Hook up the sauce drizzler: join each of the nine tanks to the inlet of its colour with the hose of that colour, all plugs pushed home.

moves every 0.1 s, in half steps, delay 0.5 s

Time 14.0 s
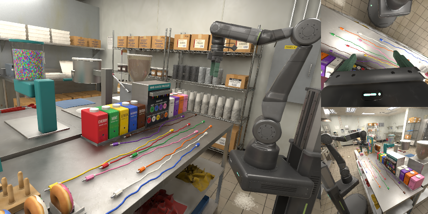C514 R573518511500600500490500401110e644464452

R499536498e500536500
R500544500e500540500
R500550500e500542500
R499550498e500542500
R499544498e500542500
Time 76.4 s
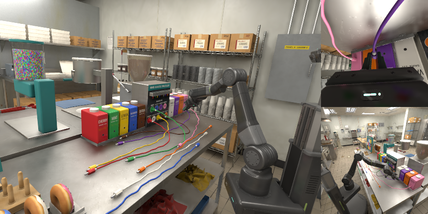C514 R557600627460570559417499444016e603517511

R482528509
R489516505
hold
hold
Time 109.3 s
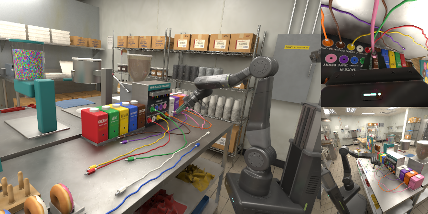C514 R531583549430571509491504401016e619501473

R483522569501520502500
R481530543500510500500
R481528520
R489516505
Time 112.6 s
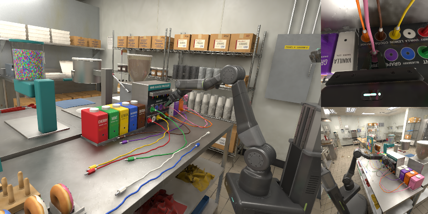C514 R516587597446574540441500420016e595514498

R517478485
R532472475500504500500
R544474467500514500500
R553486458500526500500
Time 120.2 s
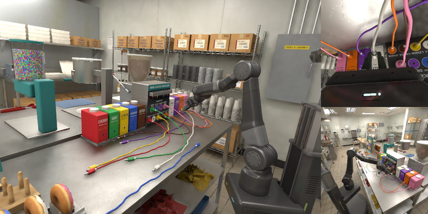C514 R550594601451571550429500430016e609508495

hold
hold
hold
R501498497
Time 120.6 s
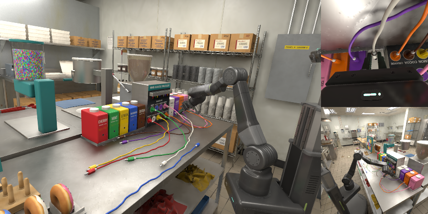C514 R541605611444571542439499420016e602516509

hold
R502496495
hold
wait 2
R494492505496498496500
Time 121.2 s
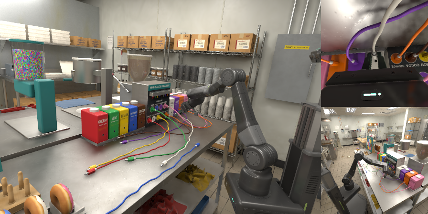C514 R540607612444571543440500420016e601517510

R487486511493498490500
R484486512494498492500
R481490512496500496500
R480494514499500498500
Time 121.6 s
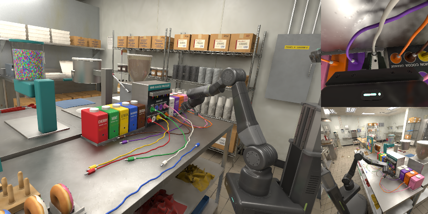C514 R540607611444571543440500420016e601517510

R478496515
R478498515504500503500
R474498520505500506500
R472498520506500508500
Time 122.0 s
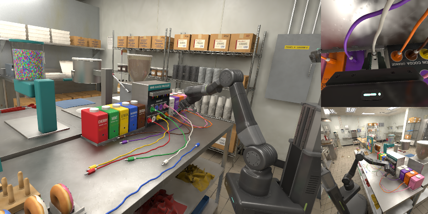C514 R537604614447576539441500420016e598520512

R468498525
R471498523508502507500
R474498520508502507500
R481498516507502505500
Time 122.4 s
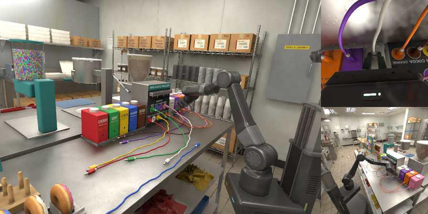C514 R534604616447576538441500419016e596522515

R489498510504502503500
R496498504503500501500
R502498499502500499500
hold
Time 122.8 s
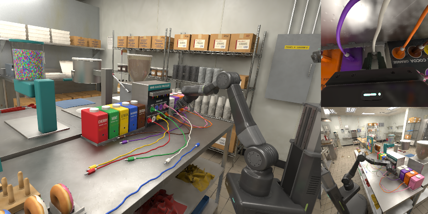C514 R533604617447576538441499419016e596523516

hold
R500498500502500499511
hold
hold
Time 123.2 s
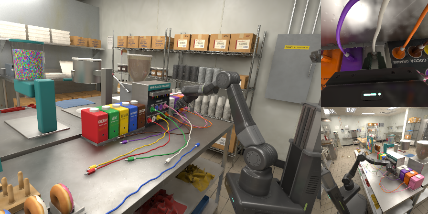C514 R533604617448576538441499419016e596522515

R502498499
hold
R501500497500500500500
R503496496
R512482488
R522466476500498500500
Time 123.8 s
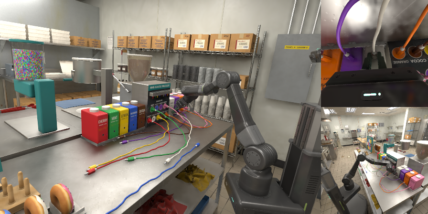C514 R533604617448576538441500419027e596522515

R524446457501494502500
R515434439501488502500
R502426419500480500500
R492430406500474500500
R485452393501470502500
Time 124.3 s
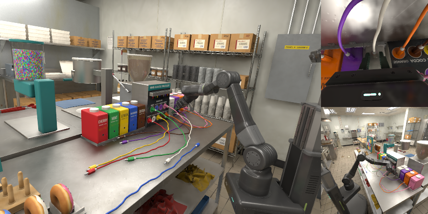C514 R535602615448576538441500419027e598519512

R484478385501466502500
R482498377501464502500
R482510373498464501500
R482514373498464501500
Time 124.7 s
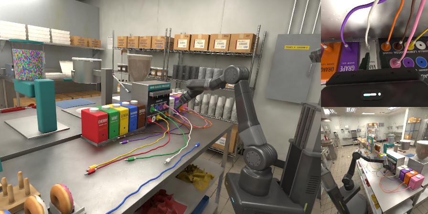C514 R537588601443576532451500413027e605511499

R482516373499462503500
R481516371499462503500
R481516371501464502500
R484516372500464500500
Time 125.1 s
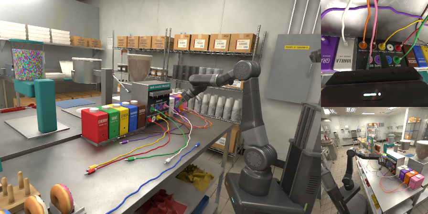C514 R533584575436575517474500403027e611505486

R484516372498462501500
R482516373498462501500
R482518373498462501500
R484518372499464503500
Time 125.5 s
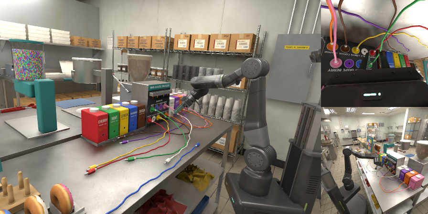C514 R529587551433574501498500400027e614503479

R484516372499464503500
R484516372498462501500
R483516375496462502500
R483516375496464502500
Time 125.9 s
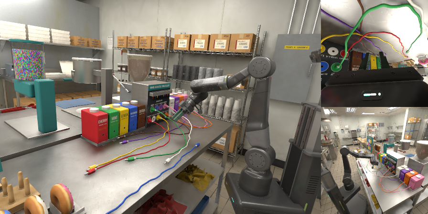C514 R525591519435573480529500404027e618501470

R482516373498464501500
R485516374498464501500
R485516378498464501500
R485514393498468501500
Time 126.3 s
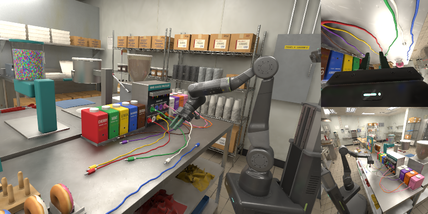C514 R522594495441573465552501414027e619501467

R488512417498476501500
R495506453498486501500
R499502485
hold
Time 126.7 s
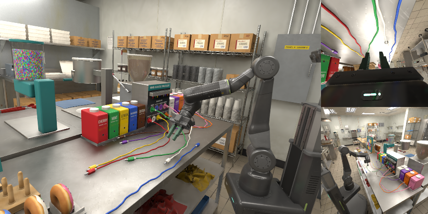C514 R518598467452571449573500432027e615501464

hold
hold
hold
R499500503
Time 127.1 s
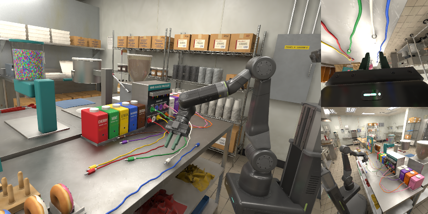C514 R516601449462571440584500446027e610502463

hold
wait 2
R502520495
R502544490
R499556489
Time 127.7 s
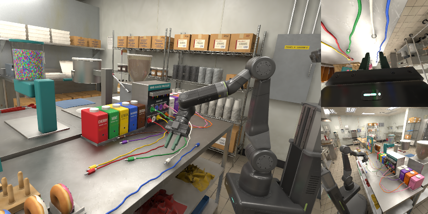C514 R515601449462571440584500446027e610502463

R500556491500498500500
R501544493
R501530497
R502514499
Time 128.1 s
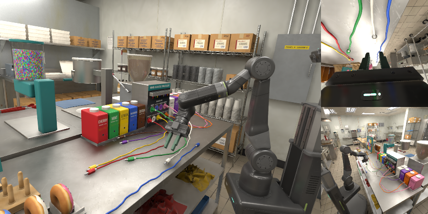C514 R516604449462571440584500446027e606503463

R502504499
hold
R502500499500500500473
hold
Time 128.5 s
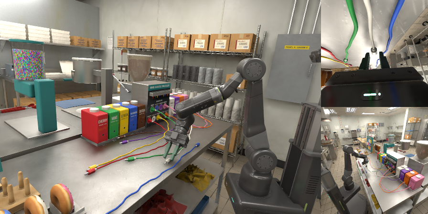C514 R515615447463571440585500447027e599505464

hold
hold
hold
hold
hold
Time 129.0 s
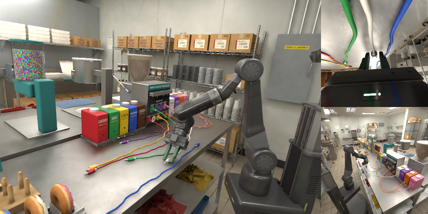C514 R515616447463571440585500447027e598505464

hold
R501470502500502500500
R501440506500504500500
R501418520500510500500
R498408537500518500500
R496410560500530500500
R494422579501540502500
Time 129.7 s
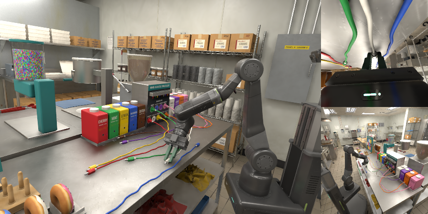C514 R515616447463571440585500447016e600504464

R493442590501546502500
R492458597500548500500
R492474602500548500500
R491484605500550500500
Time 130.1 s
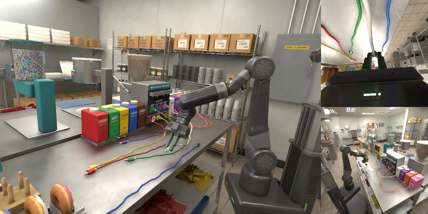C514 R515597453456571444578500438016e616501462

R491488605502550499500
R492488606502550499500
R492488611503550501500
R491488614503550501500
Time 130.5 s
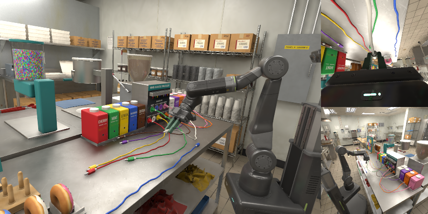C514 R513586471441571460556500417016e624500461

R492490615500550500500
R493490617500550500500
R493488622502548499500
R493486622502546499500
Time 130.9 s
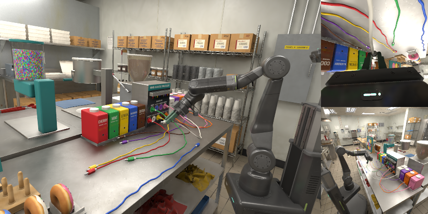C514 R511582497430571488517500401016e625500462

R492488620500544500500
R494488619503540501500
R493494613503534501500
R495502598502528499500
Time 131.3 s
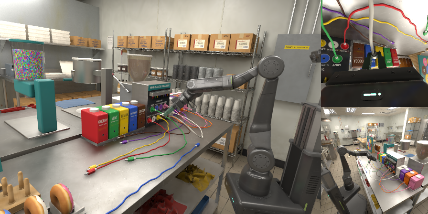C514 R510580520430571511484499401016e621501464

R494522570502520499500
R494540538500510500500
R495554516
R496560506
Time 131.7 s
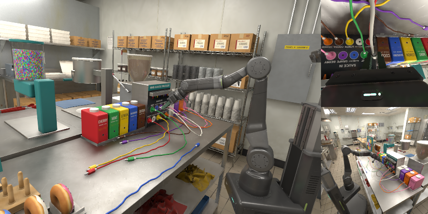C514 R508577550438571535450500413016e608503473

R496562502
R498564501
R498564501
R498560501
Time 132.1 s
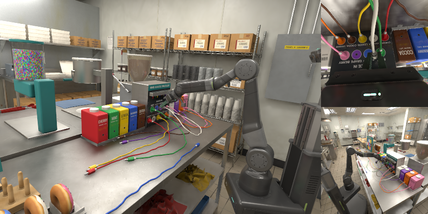C514 R507583563443571542440500420016e601506479

R498552501
R498538501
R499520498
hold
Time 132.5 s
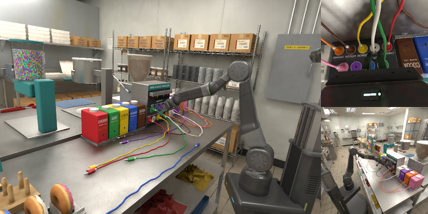C514 R506597564443571542440500420016e595509483

hold
R502498499
R500498500
R494494505501502502500
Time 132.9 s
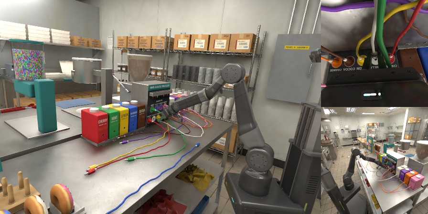C514 R505608565443571542440500420016e590512486

R487488509
R485488510
R487490509
R494494505502502499500
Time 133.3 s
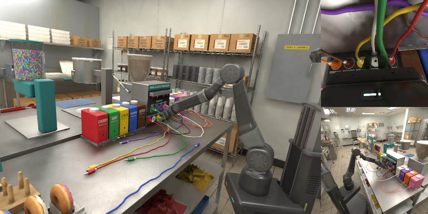C514 R505608565443571542440500420016e590512486

hold
hold
hold
hold
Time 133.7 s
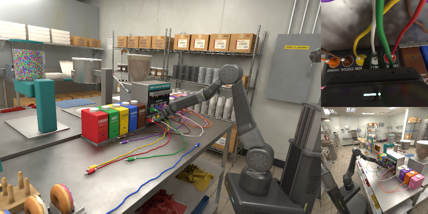C514 R502606567443570543440500420016e589512487

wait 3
R496498502
R489498505500498500500
R485498510
R482498513501500502500
R478498518502500504500
R474498520503500505500
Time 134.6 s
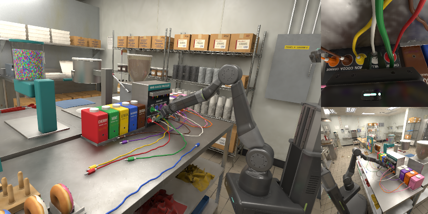C514 R502606568444570544439500421016e588513488

R470498521505500506500
R468498525506500508500
hold
hold
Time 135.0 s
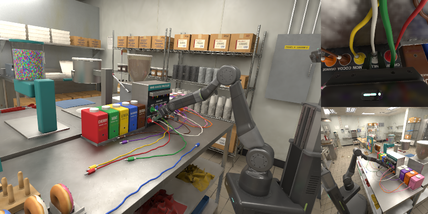C514 R499606569443570543440500420016e586514489

R479498517504502504500
R487498511504502503500
R496498504501500502500
R502498499500500500500
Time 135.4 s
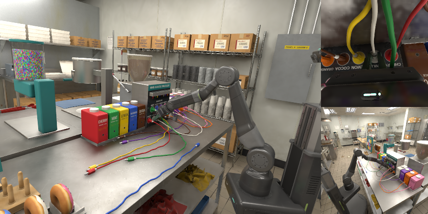C514 R497606570443570543440500420016e584516490

R502498499
R502498499
hold
hold
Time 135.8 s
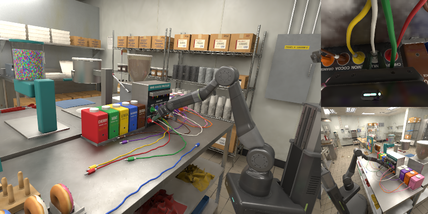C514 R497606570444570543439500420016e584515490

R502498499500500500511
hold
hold
hold
hold
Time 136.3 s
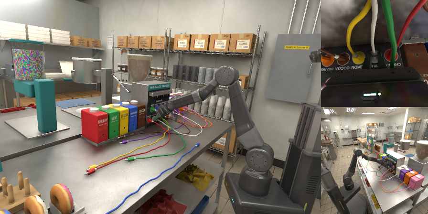C514 R497606570443570543440500420016e585515490

hold
R508492494
R518478487
R529462477
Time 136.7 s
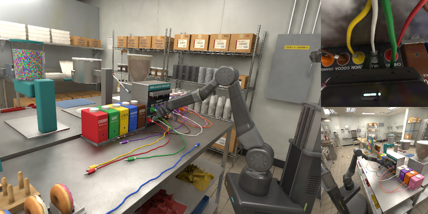C514 R497606571443570543440500420026e585515490

R539446470
R540436469
R533426472
R525420479
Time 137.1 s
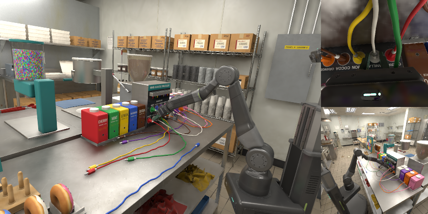C514 R498606570443571543440500420027e586514489

R516414483
R505426478500494500500
R488448466500484500500
R467480447500474500500
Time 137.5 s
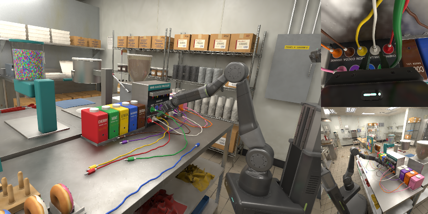C514 R505595565443570543440500420027e595509483

R450510426500462500500
R439528416500454500500
R436534411500452500500
R435536409500452500500
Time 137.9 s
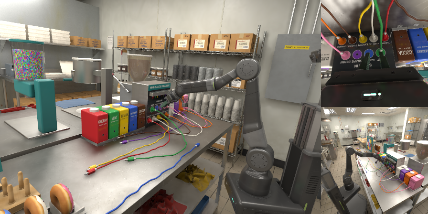C514 R508577560442570541442500418027e606504475

R436534411500452500500
R436534411498450501500
R436536411498450501500
R436536411500450500500
